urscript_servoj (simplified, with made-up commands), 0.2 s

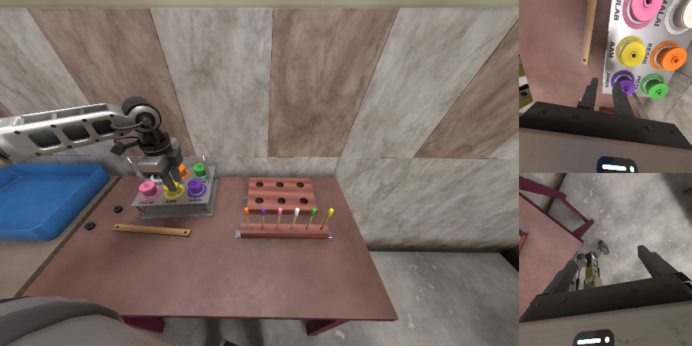R joints 106 101 -94 129 -85 101 -131, 270 -400 1053, 0 0 -100, -34 -94 0, 110. L joints 80 76 -85 111 -94 86 -42, 388 360 975, 1 0 -100, 97 23 1, 27. Torso joints 463. Base. Camera 120 23 1342, 70 21 -68, 28 -96 0
right: servoj([1.8420, 1.7706, -1.6321, 2.2581, -1.4811, 1.7595, -2.2947])
right: rq_move(0)
left: servoj([1.4018, 1.3310, -1.4881, 1.9347, -1.6430, 1.5055, -0.7390])
left: rq_move(192)
set_torso([0.463])
set_base([0.000, 0.000, 0.0000])

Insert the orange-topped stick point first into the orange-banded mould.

right: servoj([1.8451, 1.7692, -1.6281, 2.2566, -1.4766, 1.7651, -2.2941])
left: servoj([1.4645, 1.2422, -1.5537, 2.0097, -1.6402, 1.5061, -0.5744])
set_torso([0.461])
set_base([0.000, 0.000, -0.0002])
